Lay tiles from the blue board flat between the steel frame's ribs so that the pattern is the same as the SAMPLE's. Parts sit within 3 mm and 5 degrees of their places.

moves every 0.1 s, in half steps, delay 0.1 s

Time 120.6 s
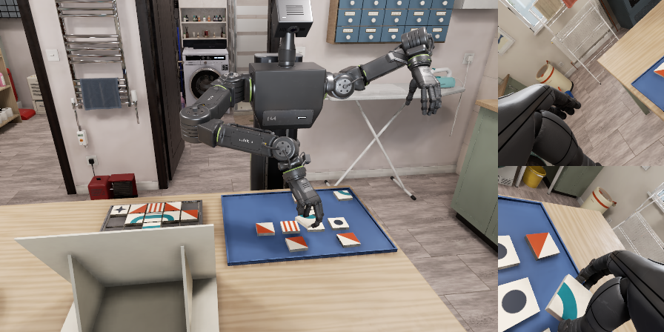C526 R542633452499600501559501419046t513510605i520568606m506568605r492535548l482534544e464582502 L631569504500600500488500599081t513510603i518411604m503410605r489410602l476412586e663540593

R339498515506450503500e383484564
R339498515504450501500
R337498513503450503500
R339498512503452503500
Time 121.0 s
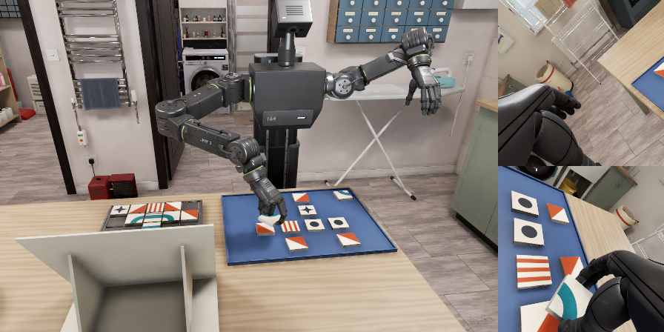C526 R517633454497600502579504438046t513510605i520568606m506568605r492535548l482534544e444581512 L631569504500600500488500599081t513510603i518411604m503410605r489410602l476412586e663540593

R339498512504452504500
R340498513504450504500
R340500513503450506500
R342500515503450506500e470490533
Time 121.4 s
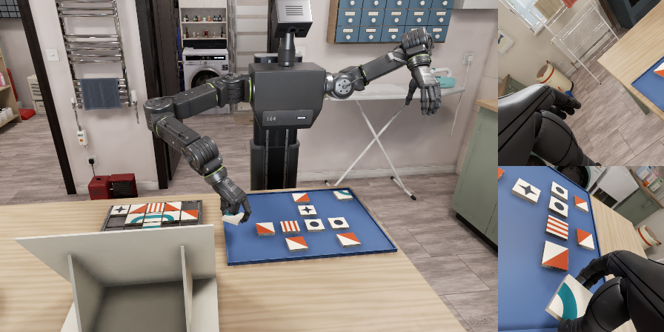C526 R491633455494600502592507462046t513510605i520568606m506568605r492535548l482534544e433581522 L631569504500600500488500599081t513510603i518411604m503410605r489410602l476412586e663540593

R342502515501450507500e477484526
R342502515501450507500
R353506515501452507500
R369510513501452507500e504488493
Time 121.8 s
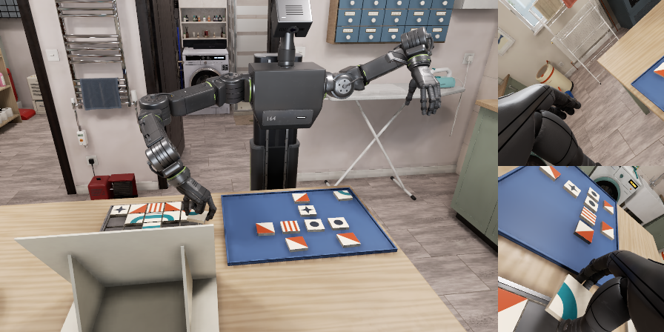C526 R466634457490599501599510488046t513510605i520568606m506568605r492535548l482534544e428579527 L631569504500600500488500599081t513510603i518411604m503410605r489410602l476412586e663540593

R397520510501460507500e511486483
R425528507500470506500e513486482
R458524506
R479514504500492503500
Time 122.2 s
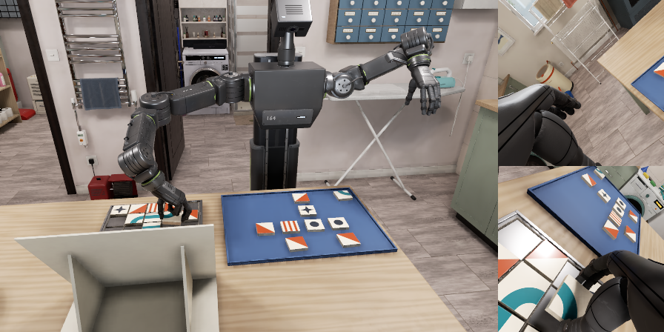C526 R449638459487599499599513510046t513510605i520568606m506568605r492535548l482534544e429578526 L631569504500600500488500599081t513510603i518411604m503410605r489410602l476412586e663540593

hold
hold
hold
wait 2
R501498501
